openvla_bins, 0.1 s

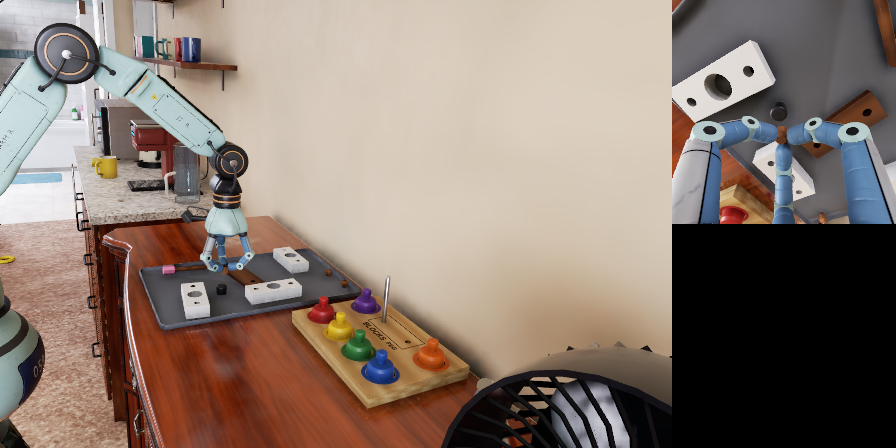R -252 103 1154, -8 96 27, 58 -17 80, 12, tips 0 -16 132, 10 6 131, -12 7 131. Base. Camera 1480, 6 -95 -30

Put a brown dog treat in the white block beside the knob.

118 130 114 128 119 126 0 128 128 128 128 128 128 128 128 128 128 128 128
